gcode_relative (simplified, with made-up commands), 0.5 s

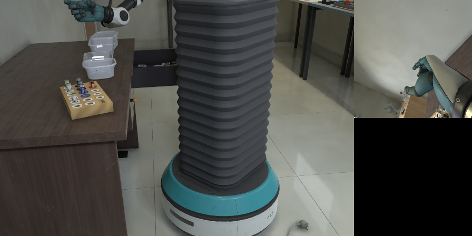R 427 -339 1020, 74 59 34, 61 -79 3, 38, tips 15 10 125, 15 83 126, 6 44 74, -10 40 66, -21 39 60. Base. Camera 1106 797 1141, -65 -63 -42, -68 73 -3

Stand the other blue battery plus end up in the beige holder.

G91 G1 X21.5 Y23.7 Z-46.4 A7.9 B16.5 C4.6 S37.9
